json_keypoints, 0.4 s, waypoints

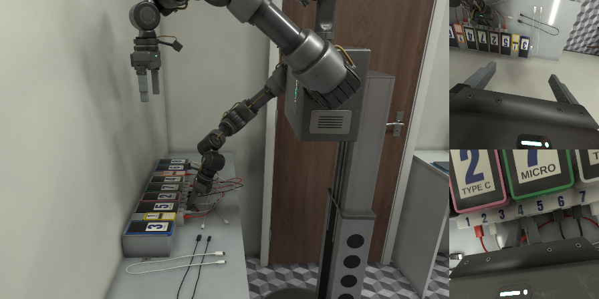R 513 -76 841, 48 3 -88, 8 -100 1, 15. L 567 182 1341, 0 0 -100, 0 100 0, 110. Base. Camera 299 1088 1502, 5 -94 -34, -100 -6 0
{"right": {"points": [455.3, -80.0, 946.5, 511.8, -58.6, 841.4, 514.5, -93.4, 841.6]}, "left": {"points": [566.5, 182.0, 1461.4, 566.8, 247.0, 1341.5, 566.7, 117.0, 1341.4]}, "base": [0.0, 0.0, 0.000]}

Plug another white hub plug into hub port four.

{"right": {"points": [451.6, -80.6, 945.3, 510.5, -66.4, 841.2, 511.9, -86.4, 841.3]}, "left": {"points": [571.4, 182.5, 1459.2, 571.4, 247.5, 1339.2, 571.4, 117.5, 1339.3]}, "base": [0.3, 0.0, 0.001]}
